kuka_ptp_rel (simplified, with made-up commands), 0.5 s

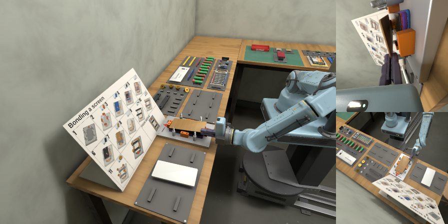R joints -84 62 -46 100 -98 48 53, 551 384 50, 96 -24 -11, -11 2 -99, 2. Torso joints 426. Base. Camera 582 1012 619, 15 -79 -60, -99 -17 -3

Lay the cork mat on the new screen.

PTP_REL {A1 0.40, A2 0.78, A3 0.28, A4 -0.38, A5 -0.15, A6 0.01, A7 0.63}
GRIP(0.0)
